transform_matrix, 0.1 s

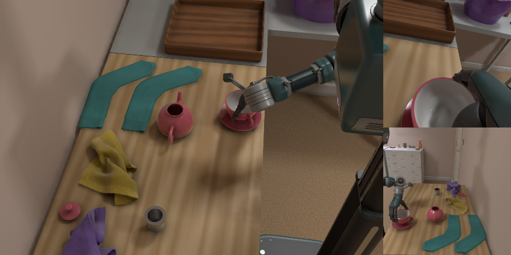R 276 -316 65, 33 -12 -94, -38 -93 -1, 96, tips 15 -10 123, 21 113 119, 4 106 125, -12 104 121, -28 101 104. Base. Camera 314 675 1135, 8 -63 -77, -99 -13 0
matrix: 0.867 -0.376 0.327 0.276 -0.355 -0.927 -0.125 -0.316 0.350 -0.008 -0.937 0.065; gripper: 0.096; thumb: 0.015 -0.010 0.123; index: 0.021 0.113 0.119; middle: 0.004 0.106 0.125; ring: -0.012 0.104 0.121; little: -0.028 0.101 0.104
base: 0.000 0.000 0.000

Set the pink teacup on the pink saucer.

matrix: 0.862 -0.378 0.339 0.276 -0.355 -0.926 -0.130 -0.317 0.363 -0.008 -0.932 0.057; gripper: 0.089; thumb: 0.013 -0.003 0.124; index: 0.020 0.104 0.122; middle: 0.005 0.093 0.126; little: -0.028 0.103 0.104
